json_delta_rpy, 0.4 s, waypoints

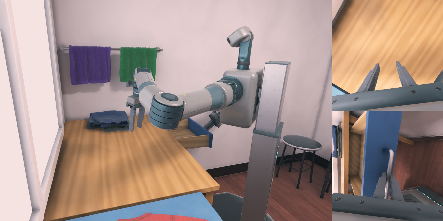R 393 -355 669, 50 62 -60, -38 -47 -80, 12. L 426 456 948, 18 0 -98, 0 -100 0, 52. Base. Camera -229 1247 1335, 50 -82 -28, -85 -53 3

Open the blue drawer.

{"right": {"position": {"x": -10.1, "y": -16.7, "z": -1.3}, "rotation": {"roll": -0.5, "pitch": 0.6, "yaw": -0.7}, "grip": 0.01}, "left": {"position": {"x": -0.2, "y": -0.4, "z": 0.3}, "rotation": {"roll": 0.1, "pitch": 0.0, "yaw": 0.0}}, "base": {"forward": 0.1, "left": 0.0, "turn_left": 0.0}}
